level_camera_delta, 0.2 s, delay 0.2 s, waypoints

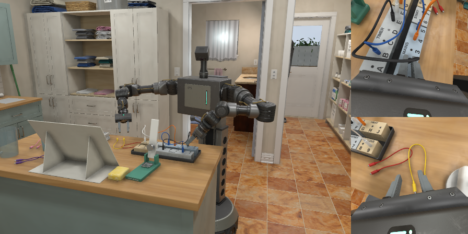R -346 558 1794, 12 74 -66, -98 0 -17, 43. L 72 558 1562, -65 74 17, 25 0 97, 10. Base. Camera 631, 0 25 97, 100 0 0

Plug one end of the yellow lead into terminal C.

R507546463500500500493 L500520499500500500490 B500500499
